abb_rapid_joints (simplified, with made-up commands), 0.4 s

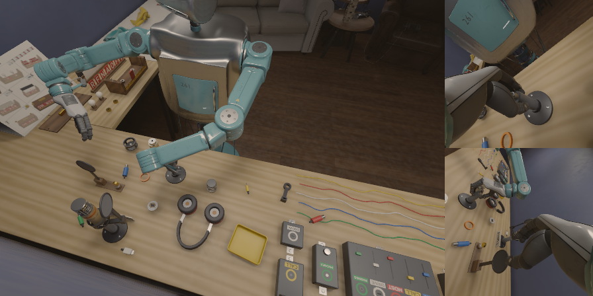R joints 40 70 -15 118 92 -62 -35, 489 -295 251, 39 3 -92, 43 88 21, 46, tips 15 16 124, 21 77 126, 4 78 126. L joints 85 -2 -90 53 113 -98 -115, 439 -11 77, 0 -1 -100, 99 16 0, 18, tips 16 -29 124, 21 -62 125, 3 -62 125. Torso joints 284. Base. Camera 834 302 823, -58 -15 -80, -26 97 0
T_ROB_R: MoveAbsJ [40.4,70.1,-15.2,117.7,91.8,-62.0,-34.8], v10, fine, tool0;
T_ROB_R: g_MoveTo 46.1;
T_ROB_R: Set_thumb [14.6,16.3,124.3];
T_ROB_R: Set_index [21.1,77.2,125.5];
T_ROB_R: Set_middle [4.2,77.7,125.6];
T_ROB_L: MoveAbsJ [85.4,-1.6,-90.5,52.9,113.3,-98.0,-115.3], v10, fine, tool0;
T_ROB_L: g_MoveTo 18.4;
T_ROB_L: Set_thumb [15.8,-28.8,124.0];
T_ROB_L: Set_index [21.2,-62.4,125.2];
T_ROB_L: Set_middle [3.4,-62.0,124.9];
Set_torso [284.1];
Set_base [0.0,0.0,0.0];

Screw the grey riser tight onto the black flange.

T_ROB_R: MoveAbsJ [40.4,70.1,-15.2,117.6,91.9,-61.9,-34.9], v10, fine, tool0;
T_ROB_R: g_MoveTo 46.3;
T_ROB_R: Set_thumb [14.7,16.0,124.4];
T_ROB_R: Set_index [21.1,77.3,125.6];
T_ROB_R: Set_middle [4.2,77.8,125.6];
T_ROB_L: MoveAbsJ [87.1,-14.0,-96.2,41.2,104.3,-111.9,-148.5], v150, fine, tool0;
T_ROB_L: g_MoveTo 3.5;
T_ROB_L: Set_thumb [16.0,-51.6,116.0];
T_ROB_L: Set_index [20.2,-46.4,119.2];
T_ROB_L: Set_middle [4.1,-54.5,122.0];
Set_base [0.0,-0.1,0.0];
